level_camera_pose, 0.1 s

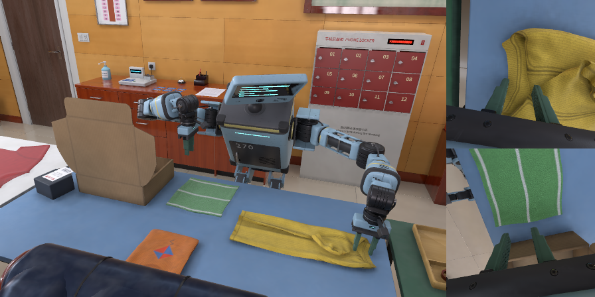R -141 573 1249, 0 100 -1, -31 0 -95, 36. L 493 760 854, -9 100 -3, -95 -8 32, 40. Base. Camera 1536, 0 41 91, 100 -1 0
R465643562500600499469500405036 L623690464491600497405492532040 B500500500

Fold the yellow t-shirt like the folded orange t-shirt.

L623691464491600497405492532040
